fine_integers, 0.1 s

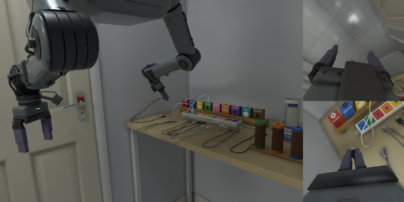R 352 -615 138, -16 -53 -83, -86 48 -14, 15. L 160 241 143, 0 0 -100, 50 -87 0, 94. Base. Camera -570 451 375, 69 -70 -18, -72 -70 -6
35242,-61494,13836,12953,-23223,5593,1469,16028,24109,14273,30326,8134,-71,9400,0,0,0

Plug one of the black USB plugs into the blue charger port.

33137,-63255,14202,11162,-25719,4624,8,16026,24108,14269,30327,8135,-68,9400,-3,-6,1
